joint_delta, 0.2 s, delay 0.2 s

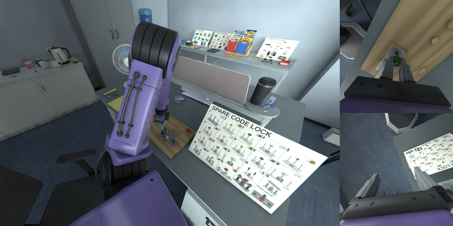R joints 152 27 59 75 12 -136 92, 461 -164 461, 0 0 -100, 0 100 0, 94. L joints 151 9 -44 122 35 -39 -107, 325 493 87, 0 0 -100, 79 61 0, 19. Torso joints 654. Base. Head 56 42. Camera 97 69 627, 42 62 -67, 83 -56 0

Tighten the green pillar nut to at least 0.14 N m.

R500501500502499501500500 L569571525501306528184481 B500500500
